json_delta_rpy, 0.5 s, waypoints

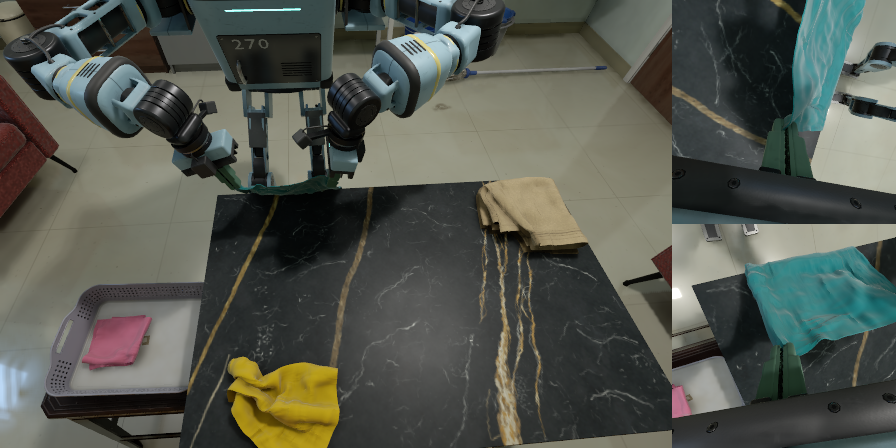R 519 -75 909, -6 33 -94, 2 94 33, 2. L 520 136 903, -6 -17 -98, -100 -1 6, 2. Base. Camera 1043 102 1471, -58 5 -81, 7 100 1

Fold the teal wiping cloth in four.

{"right": {"position": {"x": 44.4, "y": 0.6, "z": -15.8}, "rotation": {"roll": 0.3, "pitch": 1.3, "yaw": 0.1}, "grip": 0.01}, "left": {"position": {"x": 43.2, "y": 0.4, "z": -15.6}, "rotation": {"roll": 0.1, "pitch": 1.0, "yaw": -0.1}, "grip": 0.00}, "base": {"forward": 0.1, "left": 0.0, "turn_left": 0.0}}
